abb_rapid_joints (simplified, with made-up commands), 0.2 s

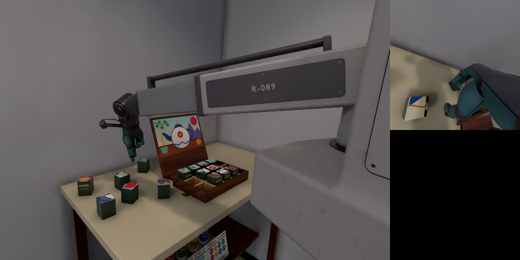R joints -33 80 197 -28 -62 46, 695 343 92, -12 -13 -98, 99 -11 -11, 51, tips 15 15 122, 24 81 123, 6 81 123, -9 32 78, -18 32 70. Torso joints 690. Base. Camera -142 427 390, 90 -38 -22, -38 -92 4
MoveAbsJ [-33.1,80.3,196.6,-27.6,-62.5,45.7], v10, fine, tool0;
g_MoveTo 51.2;
Set_thumb [14.9,14.5,121.8];
Set_index [23.7,80.7,122.9];
Set_middle [6.5,80.8,122.8];
Set_ring [-8.8,31.5,78.2];
Set_little [-18.3,32.2,70.0];
Set_torso [689.7];
Set_base [0.0,0.0,0.0];

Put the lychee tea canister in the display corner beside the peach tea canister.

MoveAbsJ [-32.5,81.1,210.2,-28.5,-65.5,47.0], v300, fine, tool0;
g_MoveTo 63.8;
Set_thumb [14.9,7.5,121.8];
Set_index [23.7,87.7,122.9];
Set_middle [6.5,87.8,122.8];
Set_ring [-8.9,31.4,77.7];
Set_little [-18.0,32.5,70.7];
Set_base [-0.2,0.0,0.0];
